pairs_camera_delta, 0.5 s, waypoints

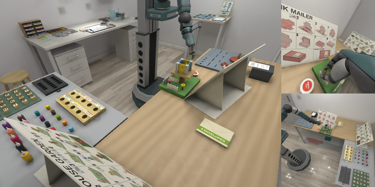R 335 -245 950, 31 80 51, -20 58 -79, 6, tips 16 31 125, 16 60 126, 7 44 67. Base. Camera 1357, -2 -79 -62

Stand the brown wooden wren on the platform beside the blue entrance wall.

position x=-38 y=-2 z=-40 rotation rx=+9.3 ry=+30.8 rz=+2.5 grip=-6 thumb thumb_x=+0 thumb_y=+7 thumb_z=-2 index index_x=+1 index_y=-7 index_z=-2 middle middle_x=+0 middle_y=+0 middle_z=+0 | base forward=+0 left=+0 turn_left=+0.0
